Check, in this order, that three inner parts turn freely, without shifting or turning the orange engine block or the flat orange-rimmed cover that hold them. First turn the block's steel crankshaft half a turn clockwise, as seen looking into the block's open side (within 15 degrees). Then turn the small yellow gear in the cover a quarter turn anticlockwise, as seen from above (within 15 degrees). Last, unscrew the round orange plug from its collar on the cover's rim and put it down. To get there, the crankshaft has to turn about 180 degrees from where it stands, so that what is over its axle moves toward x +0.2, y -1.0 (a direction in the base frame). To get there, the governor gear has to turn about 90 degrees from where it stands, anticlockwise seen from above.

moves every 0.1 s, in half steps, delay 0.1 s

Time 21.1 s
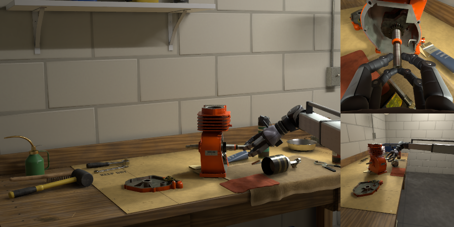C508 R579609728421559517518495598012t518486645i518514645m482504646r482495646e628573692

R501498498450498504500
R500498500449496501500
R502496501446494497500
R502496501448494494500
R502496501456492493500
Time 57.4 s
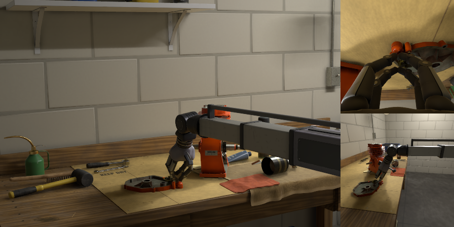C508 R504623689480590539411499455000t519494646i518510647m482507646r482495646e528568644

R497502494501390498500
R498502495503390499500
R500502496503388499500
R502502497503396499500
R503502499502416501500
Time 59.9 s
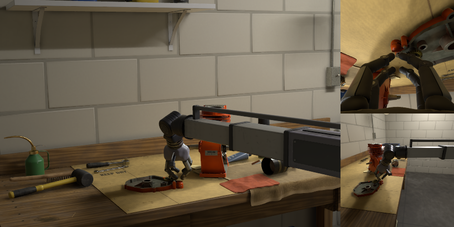C508 R507621689519586547408500538008t518488647i518512647m482512647r482488647e511568641

R505500496500614500500
R505500496500614500500
R503500495500606500500
R502502497500588500500
R502504497499562502500
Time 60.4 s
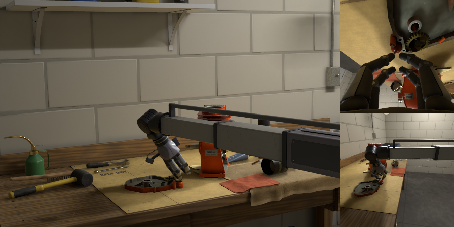C508 R509621687549586513476499597008t518488647i518512647m482512647r482488647e494568660

R503508499498530508500
R503510499497510510500
R503508499499500511500
R500506500
R500504500500500504500
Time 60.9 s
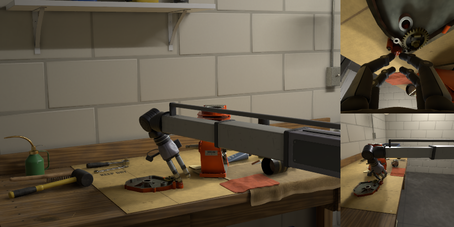C508 R509623686545589505490500599008t518488647i518512647m482512647r482488647e497568664

hold
hold
hold
Rt500505500i500495500m500495500r500505500
Rr500506500
Rt500505500i500497500m500495500r500506500
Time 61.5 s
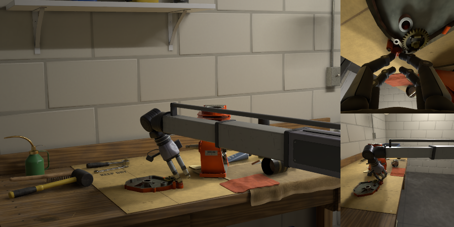C508 R509623686544590505490500599005t518490647i518511648m482509647r482491647e498568664

Rt500504498i500494498m500496498r500505498
Rt500507496i500489495m500492496r500508495
hold
R502500501500490500500t500507497
R501500503500468500500r500507497
R500500504500440500500
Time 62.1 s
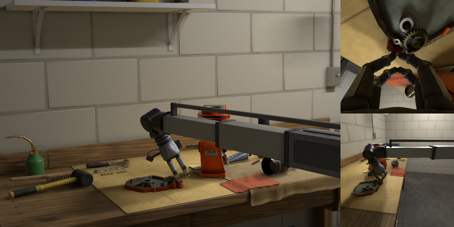C508 R509623686543590509481500598004t518490646i518510647m482506646r482494646e498568662

R499500506501414498500
R496500507501396498500
R496500507501388498500
R496500507501386498500
R494500506501384498500
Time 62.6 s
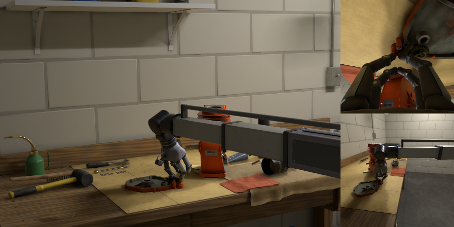C508 R507623688521590539412500548003t518491646i518510647m482506646r482494646e510568645

R493500505503386499500
R494500503502390501500
R494500503502390501500
R494500503503394499500
R494500499503396499500
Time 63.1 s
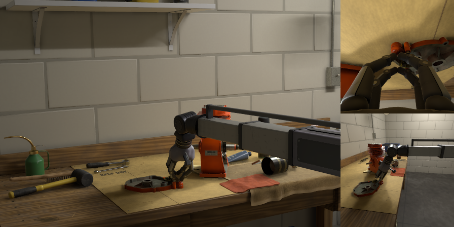C508 R505623689483589541407499464001t518493646i518509646m482506646r482494646e527568642

R496500495503394499500
R496500495503392499500
R497500496503390499500
R497500496503388499500
R499500497502404501500
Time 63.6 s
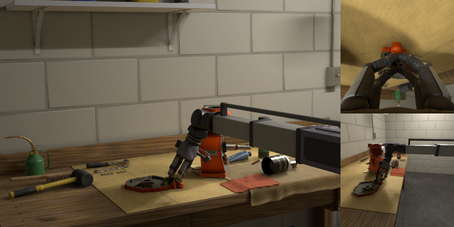C508 R503623686455589508483500402000t518494645i518509646m482506646r482494646e542568659

R500500500500424500500
R499500502500456500500
hold
hold
R499500502502498501500
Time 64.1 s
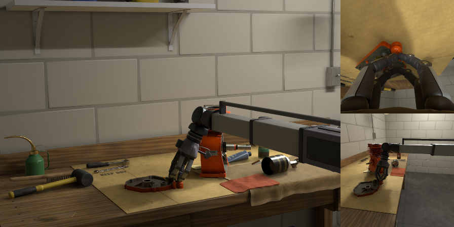C508 R503623685455589491518499402000t518494645i518509646m482506646r482494646e542568668

hold
hold
R500496504500500504500
R500490504499504511500t500501500i500494498m500496498r500504498
R503488504499524511500t500497501i500501500m500501500r500499500
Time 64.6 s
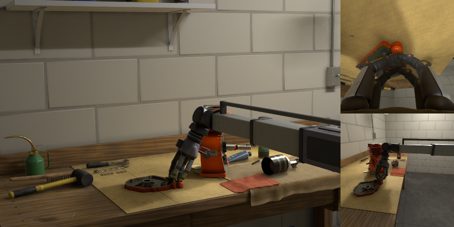C508 R502622686452587491518500402000t518494645i518507646m482506646r482494646e543568669

R503490502500550509500t500494501i500505501m500505501r500495501
R502494501501578503500i500505501m500505501r500494501
R500498504500598500500
R501500503500602500500
R503500504502600501500m500501500r500499500
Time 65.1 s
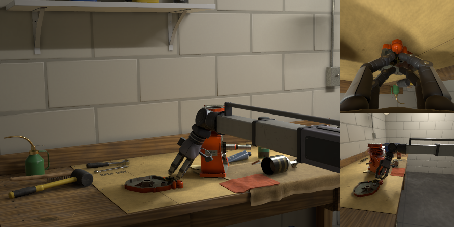C508 R503621687455586524452500412007t518488646i518511647m482511647r482488647e543568651

R504500505502600501500
R503500504500600500500
R503502504500600500500
R505502503500600500500
R506500501500602500500
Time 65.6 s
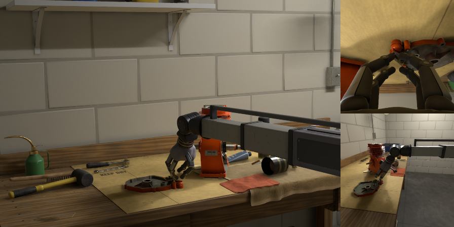C508 R505621689490586551402500480007t518488646i518512647m482512647r482488647e526568638

R504500500500610500500
R504500500500612500500
R505500498500612500500
R505500496500612500500
R505500496500614500500
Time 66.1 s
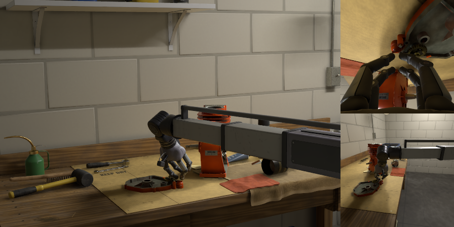C508 R508621688532586540422500563007t518488646i518512647m482512647r482488647e506568643

R504500497500608500500
R502500497500588500500
R502502497499566502500
R504506497499536506500
R503510499499512511500
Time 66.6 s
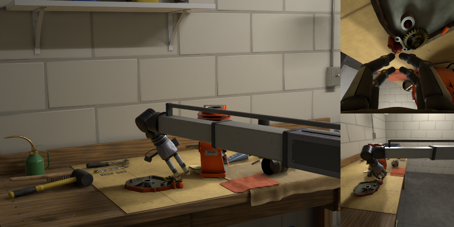C508 R509621686551586506488500599007t518488646i518512647m482512647r482488647e494568662

R503510499499500511500
hold
R502504501498500503500
R500502500499500502500
hold
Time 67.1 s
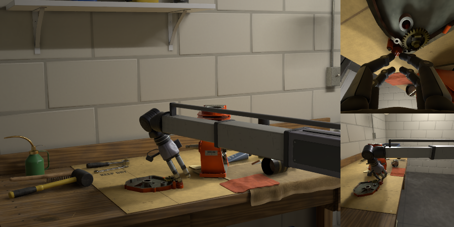C508 R509623686545589504490500599007t518488646i518512647m482512647r482488647e497568664

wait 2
Rt500501500i500499500m500499500r500501500
Rt500505500i500495500m500495500r500505500
hold
Rt500505500i500499500m500495500r500505500
Rt500502499i500496499m500497499r500503499
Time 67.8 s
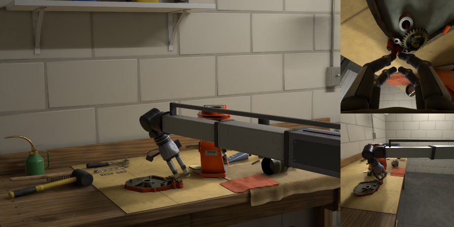C508 R509623686545589505490500599003t518491647i518511647m482508647r482492647e497568664

Rt500506497i500490495m500492496r500508496
hold
R500500500500482500500
R499500502500458500500i500490496
R498500503500428500500
R497500505500406500500
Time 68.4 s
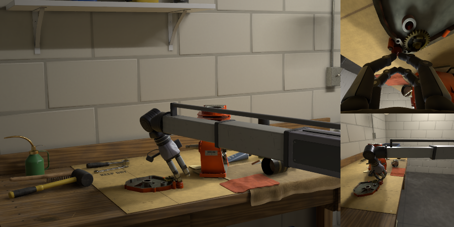C508 R509623687543589513471500596002t518492646i518510646m482506646r482494646e499568658

R496500507500392500500
R494500506501384498500
R493500505501384498500
R493500505502384501500
R494500503502388501500
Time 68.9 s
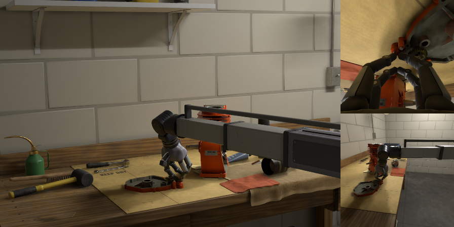C508 R507623689515589543405500532002t518492646i518510646m482506646r482494646e516568642

R492500502502388501500
R493500501503392499500
R493500501503396499500
R494500499503394499500
R494500499502392501500
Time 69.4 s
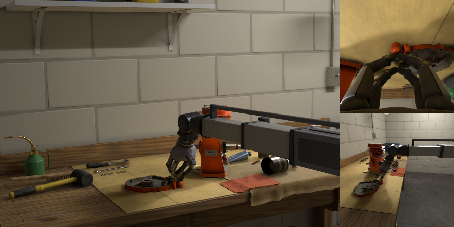C508 R504623688477589539414500449001t518492646i518509646m482506646r482494646e532568644

R495500497502390501500
R495500497502388501500
R496500495502396501500
R497500498502412501500
R497500498500438500500
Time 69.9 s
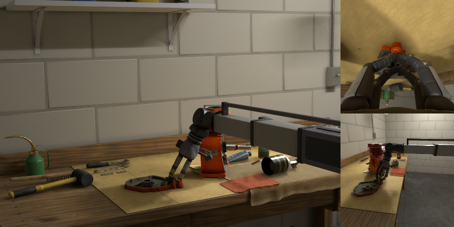C508 R503622686454589504490500400000t518493646i518509646m482506646r482494646e543568661

R497500501500468500500
hold
hold
R499494502501498507500
R501490503499502511500t500501499i500494498m500496498r500504498
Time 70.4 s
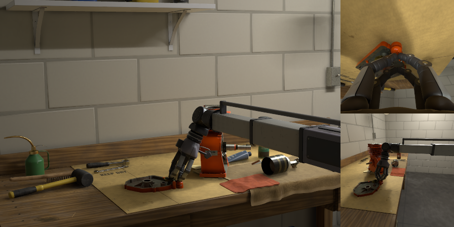C508 R503622685455589491518500402000t518494645i518508646m482506646r482494646e542568668

R501488503499524511500t500497501i500501500m500501500r500499500
R501490503500550509500t500495501i500505501m500505501r500495501
R501494503500580504500t500495501m500506501r500495501
R502498505500600500500i500504501
R503500504500606500500
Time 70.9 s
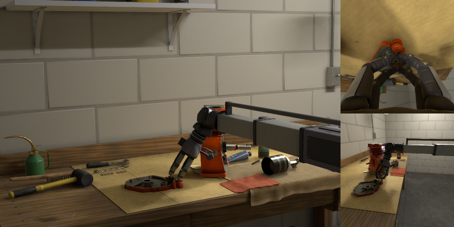C508 R503620686448585507487500401004t518490646i518510646m482510646r482490646e546568660

R503500504502600501500m500501500
R503500504500598500500
R503500504500598500500
R503500502500600500500
R505500503500600500500
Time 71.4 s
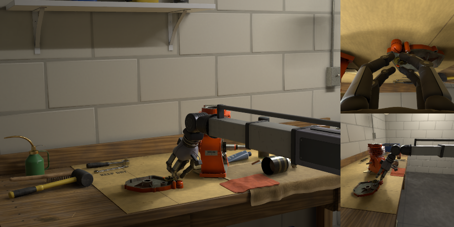C508 R505620689477585547410500456007t518488646i518511646m482512647r482488647e531568638

R505500503500602500500
R504500500500608500500
R505500498500610500500
R505500498500616500500
R504500497500614500500
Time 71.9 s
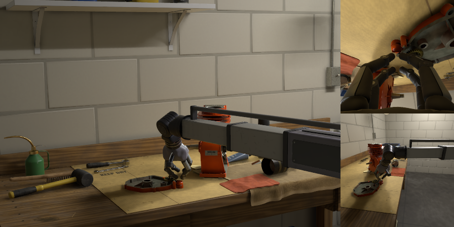C508 R507620689519585549407500537007t518488646i518512646m482512647r482488647e511568639

R505500496500614500500
R505500496500608500500
R502500497499590502500
R502502497498566503500
R504506497497536505500
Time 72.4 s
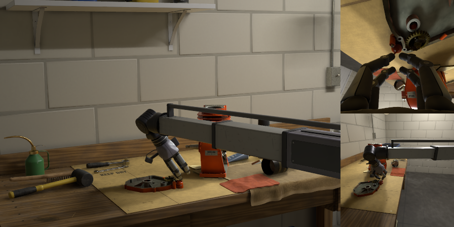C508 R509621687551586511480499598007t518488646i518512646m482512647r482488647e494568662

R503510499498512508500
R502510501500500509500
R500506500501498507500
R500504500
R500502500499500502500
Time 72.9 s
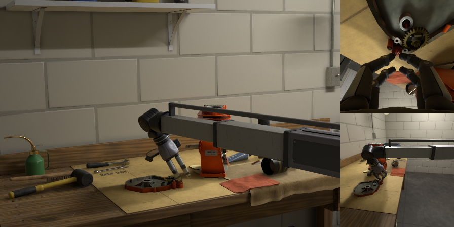C508 R509622686546589505490499599007t518488646i518512646m482512647r482488647e496568663

hold
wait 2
Rt500501500i500499500m500499500r500502500
Rt500505500i500495500m500495500r500506500
hold
Rt500505500i500501500m500495500r500506500
